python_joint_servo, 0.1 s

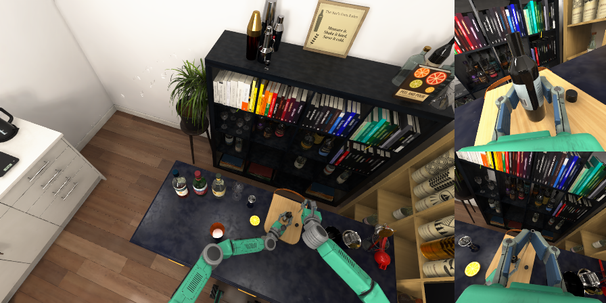R joints 111 29 84 89 56 64 67, 720 -154 367, 85 5 -53, 6 -100 0, 5. L joints 71 -6 77 52 -27 39 116, 736 -130 71, 90 -42 -9, -42 -91 0, 29. Torso joints 471. Base. Camera 249 120 1370, 52 16 -84, 31 -95 2
right.servo_j([1.929, 0.503, 1.460, 1.553, 0.974, 1.119, 1.168])
right.gripper.move(0.005)
left.servo_j([1.237, -0.097, 1.346, 0.909, -0.474, 0.677, 2.032])
left.gripper.move(0.029)
torso.move(0.471)
base.move(0.000, 0.000, 0.000)

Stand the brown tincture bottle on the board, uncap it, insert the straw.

right.servo_j([1.904, 0.454, 1.458, 1.545, 0.937, 1.132, 1.217])
right.gripper.move(0.000)
left.servo_j([1.236, -0.099, 1.345, 0.907, -0.475, 0.677, 2.033])
left.gripper.move(0.000)
